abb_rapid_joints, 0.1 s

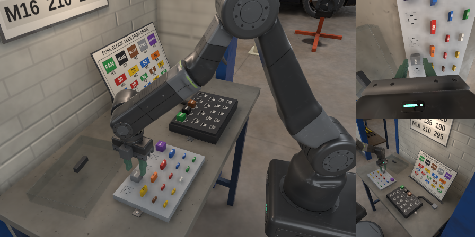R joints -17 43 85 -1 52 -62, 569 88 43, 0 -1 -100, -98 18 0, 40. Torso joints 500. Base. Camera 279 631 653, 23 -79 -58, -96 -27 -1
MoveAbsJ [-17.2,43.2,84.9,-0.6,51.8,-62.1], vmax, fine, tool0;
g_MoveTo 39.8;
Set_torso [500.1];
Set_base [0.0,0.0,0.0];

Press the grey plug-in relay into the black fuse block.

MoveAbsJ [-17.2,45.2,85.4,-0.3,49.1,-62.1], vmax, fine, tool0;
Set_base [0.1,0.0,0.0];
